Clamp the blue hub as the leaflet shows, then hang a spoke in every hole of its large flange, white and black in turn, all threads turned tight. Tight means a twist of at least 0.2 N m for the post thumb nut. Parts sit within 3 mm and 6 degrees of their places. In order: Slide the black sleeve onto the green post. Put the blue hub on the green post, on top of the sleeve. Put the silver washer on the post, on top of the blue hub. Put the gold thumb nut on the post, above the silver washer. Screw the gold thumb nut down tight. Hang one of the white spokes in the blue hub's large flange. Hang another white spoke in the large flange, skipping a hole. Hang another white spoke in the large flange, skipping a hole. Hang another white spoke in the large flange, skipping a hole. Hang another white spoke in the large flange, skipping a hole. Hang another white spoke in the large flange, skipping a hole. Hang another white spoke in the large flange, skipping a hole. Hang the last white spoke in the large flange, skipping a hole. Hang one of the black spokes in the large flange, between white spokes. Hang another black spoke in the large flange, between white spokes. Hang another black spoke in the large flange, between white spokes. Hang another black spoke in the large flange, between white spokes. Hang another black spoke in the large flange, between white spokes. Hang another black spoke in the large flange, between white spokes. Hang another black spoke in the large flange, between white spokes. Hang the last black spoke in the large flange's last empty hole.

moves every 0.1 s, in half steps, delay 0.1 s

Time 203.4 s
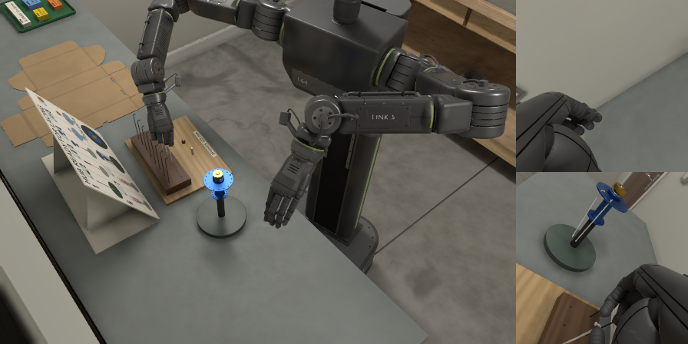C549 R434755495500600500533500406006t514526591i515553592m505537563r491534555l482533550e438693587 L509703401500600500560500580080t513510603i518411604m503410605r489410602l476412586e600657422

Rt500502500i500496500
Rt501505500i501494500
hold
Ri501494499
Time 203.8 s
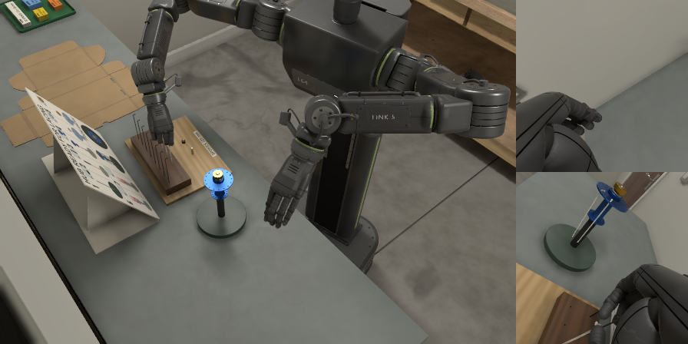C549 R434755495500600500533500405001t515529591i515549593m505537563r491534555l482533550e438693587 L509703401500600500560500580080t513510603i518411604m503410605r489410602l476412586e600657422

Rt500503500i501494499
hold
Rt500504500
Rt500500499i500499499
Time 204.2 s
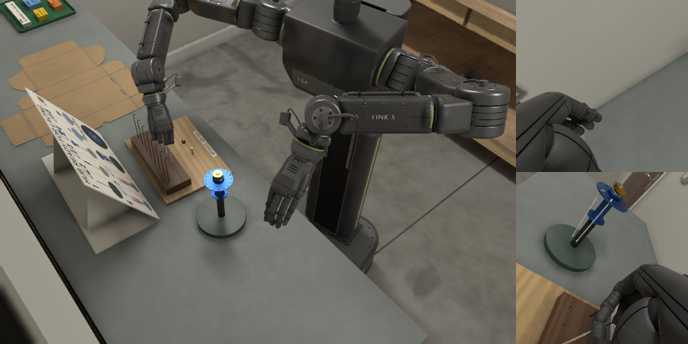C549 R434755495500600500533500405000t515532591i516543592m505537563r491534555l482533550e438693587 L509703401500600500560500580080t513510603i518411604m503410605r489410602l476412586e600657422

Rt500503497i500496497m500500498r500500499l500500499
R502492500i501495497m500500497r500500497l500500498
R500482500t501505497i501495497
R500472500i501494497m500500497l501500498
